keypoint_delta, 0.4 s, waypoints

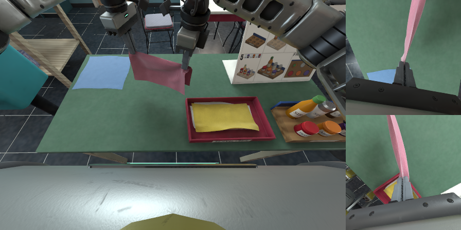R 43 270 342, -7 100 2, 36 0 93, 2. L -153 269 424, 6 100 -2, -36 0 -93, 2. Base. Head 0 62. Camera 462, 0 88 47, 100 0 0

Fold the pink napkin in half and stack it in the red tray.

R560500509502500495500500505 L551500484503500497501500507 B500500500
